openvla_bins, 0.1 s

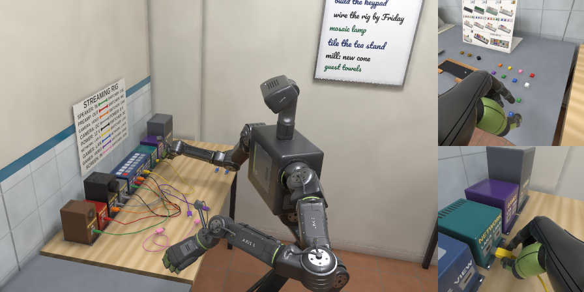R -323 78 2134, -58 66 48, 14 -50 85, 3, tips 16 34 124, 16 58 126, 7 45 63, -10 43 56, -22 42 51. L -146 367 1214, -31 62 72, 83 -20 53, 10, tips 15 -29 124, 15 -65 126, 6 -43 74, -10 -40 66, -21 -39 59. Base. Camera 1826, 4 -91 -42

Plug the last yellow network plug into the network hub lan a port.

125 128 129 126 129 129 0 128 128 128 128 128 128 128 128 128 128 128 128 128 128 128 128 128 128 128 128 128 26 128 128 128 128 128 128 128 128 128 128 128 128 128 128 128 128 128 128
